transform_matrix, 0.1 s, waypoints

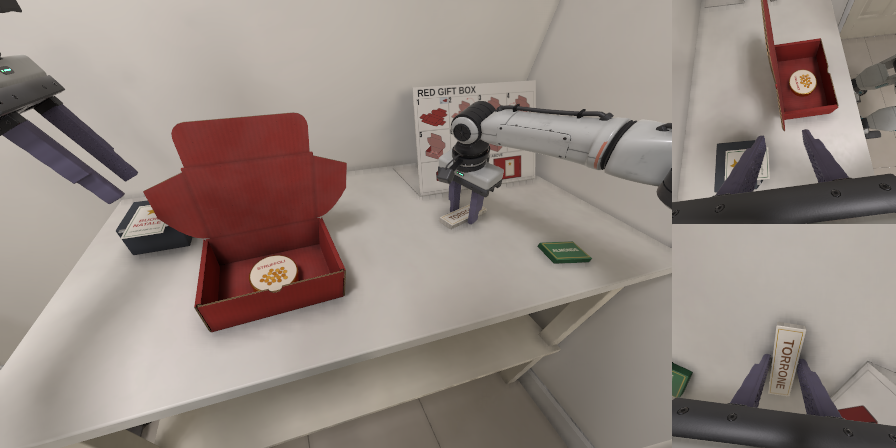R 572 -493 16, 9 -33 -94, 97 25 0, 45. L 572 202 218, 0 -41 -91, -100 -3 1, 60. Base. Head -16 39. Camera 152 -24 410, 75 -22 -63, -28 -96 0
right matrix: -0.235 0.968 0.088 0.572 0.910 0.251 -0.331 -0.493 -0.343 0.002 -0.939 0.016; gripper: 0.045
left matrix: 0.031 -1.000 0.001 0.572 -0.912 -0.029 -0.410 0.202 0.410 0.011 -0.912 0.218; gripper: 0.060
base: 0.000 0.000 0.000
head: -0.281 0.680

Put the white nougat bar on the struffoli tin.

right matrix: -0.227 0.970 0.086 0.572 0.912 0.242 -0.330 -0.493 -0.341 0.003 -0.940 0.017; gripper: 0.037
left matrix: 0.034 -0.999 0.006 0.571 -0.913 -0.033 -0.407 0.201 0.407 0.008 -0.913 0.219
head: -0.287 0.681
